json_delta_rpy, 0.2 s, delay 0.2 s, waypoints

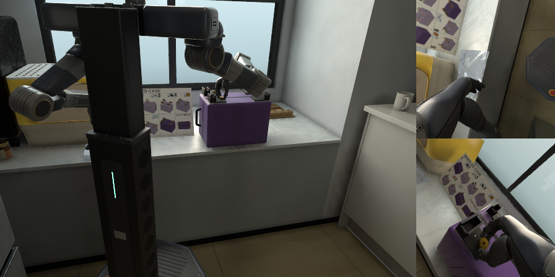R 643 -132 964, 0 1 -100, 58 82 1, 24, tips 15 28 124, 24 66 125, 7 66 126, -10 40 66, -21 39 59. L 128 306 812, -44 26 -86, -90 -4 44, 96, tips 15 12 123, 21 -106 124, 4 -106 125, -13 -107 122, -28 -104 102. Base. Camera -821 -504 1392, 87 26 -41, 30 -95 3

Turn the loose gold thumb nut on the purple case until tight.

{"right": {"position": {"x": 0.1, "y": 0.6, "z": -1.7}, "rotation": {"roll": 0.0, "pitch": 0.1, "yaw": -17.4}, "grip": 0.06, "thumb": {"thumb_x": 1.5, "thumb_y": 11.8, "thumb_z": -2.6}, "index": {"index_x": -0.9, "index_y": -4.1, "index_z": -0.6}, "middle": {"middle_x": -0.9, "middle_y": -6.3, "middle_z": -1.6}, "ring": {"ring_x": 0.0, "ring_y": 0.0, "ring_z": -3.0}, "little": {"little_x": 0.0, "little_y": 0.0, "little_z": -3.0}}, "left": {"position": {"x": 0.0, "y": 0.8, "z": -0.4}, "rotation": {"roll": -0.1, "pitch": 0.0, "yaw": 0.0}}, "base": {"forward": 0.1, "left": 0.0, "turn_left": 0.0}}
